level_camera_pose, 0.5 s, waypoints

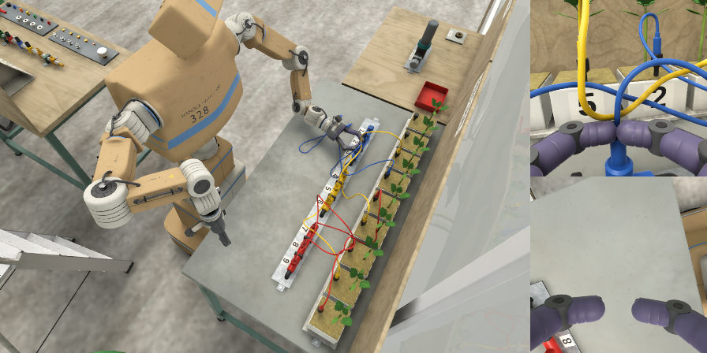R -142 1043 424, 6 100 -4, -60 7 80, 18, tips 0 -18 130, 0 17 130. L 381 1154 848, 75 2 -66, -66 -1 -75, 0, tips 0 7 130, 0 -9 131. Base. Camera 2083, 0 85 52, 100 0 0
R465761356506600496440507580018t500500500i500500500 L595789462575502434434499425000t500500500i500500500 B500500500

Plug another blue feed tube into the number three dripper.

R464761356506600496440507580018 Lt500474475i500537460
